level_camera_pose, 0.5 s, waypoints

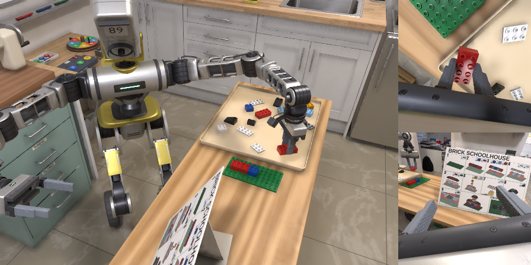R -330 605 519, 99 7 -10, -7 -33 -94, 110. L 311 741 873, 1 100 0, -20 0 98, 31. Base. Camera 818, 0 61 79, 100 -1 0
R417651380599507490493467406110 L578685468501600500480500598031 B500500500

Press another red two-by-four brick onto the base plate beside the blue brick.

L563688451500600500535500594000
